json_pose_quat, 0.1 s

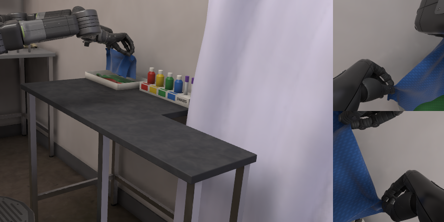R 732 -110 166, 56 -42 -71, 82 24 51, 0, tips 14 38 123, 21 50 125, 5 48 123, -12 47 122, -28 49 109. L 734 68 169, 34 3 -94, -92 23 -32, 0, tips 17 -47 125, 21 -61 125, 3 -52 127, -13 -49 122, -27 -51 109. Base. Camera -440 -1618 445, 66 69 -28, 73 -68 7
{"right": {"position": [0.732, -0.110, 0.166], "rotation": [0.379, 0.617, 0.689, 0.034], "gripper": 0.000, "thumb": [0.014, 0.038, 0.123], "index": [0.021, 0.050, 0.125], "middle": [0.005, 0.048, 0.123], "ring": [-0.012, 0.047, 0.122], "little": [-0.028, 0.049, 0.109]}, "left": {"position": [0.734, 0.068, 0.169], "rotation": [0.144, -0.611, 0.772, -0.097], "gripper": 0.000, "thumb": [0.017, -0.047, 0.125], "index": [0.021, -0.061, 0.125], "middle": [0.003, -0.052, 0.127], "ring": [-0.013, -0.049, 0.122], "little": [-0.027, -0.051, 0.109]}, "base": [0.000, 0.000, 0.000]}

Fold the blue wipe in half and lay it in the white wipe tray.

{"right": {"position": [0.715, -0.109, 0.167], "rotation": [0.358, 0.617, 0.700, 0.024], "thumb": [0.017, 0.048, 0.119], "index": [0.020, 0.041, 0.121]}, "left": {"position": [0.716, 0.068, 0.171], "rotation": [0.127, -0.613, 0.775, -0.082], "thumb": [0.016, -0.063, 0.119], "index": [0.020, -0.055, 0.123], "middle": [0.004, -0.043, 0.123], "little": [-0.028, -0.051, 0.109]}}
